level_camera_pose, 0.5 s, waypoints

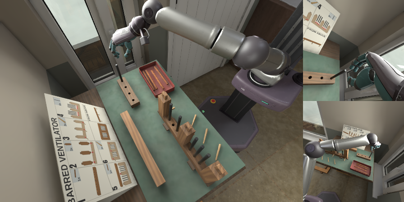R -166 464 544, -20 97 11, -98 -20 -7, 22, tips 15 28 124, 24 65 125, 6 65 125, -10 40 66, -21 39 60. Base. Camera 707, -5 85 53, 100 6 0
R459616386480597511402480493022t500500500i500500500m500500500r500500500l500500500 B500500500

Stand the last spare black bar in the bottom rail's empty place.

R449624387490599500401490493022m499500500r500500501
